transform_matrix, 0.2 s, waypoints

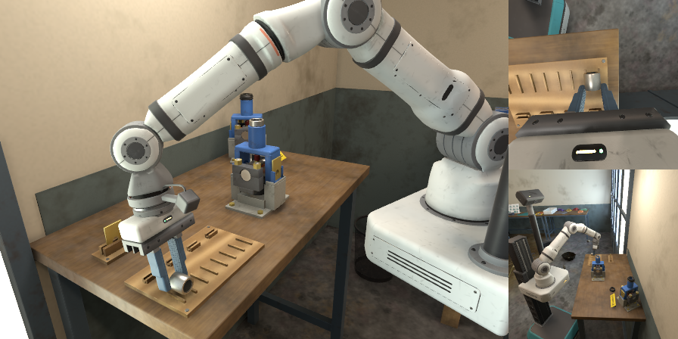R 224 609 36, -16 -7 -98, -39 92 0, 29. Base. Camera -253 770 407, 77 -53 -36, -57 -82 -2
matrix: -0.909 -0.385 -0.159 0.224 -0.379 0.923 -0.069 0.609 0.173 -0.002 -0.985 0.036; gripper: 0.029
base: 0.000 0.000 0.000

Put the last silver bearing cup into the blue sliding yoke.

matrix: -0.909 -0.385 -0.159 0.225 -0.379 0.923 -0.067 0.608 0.172 -0.001 -0.985 0.077; gripper: 0.000
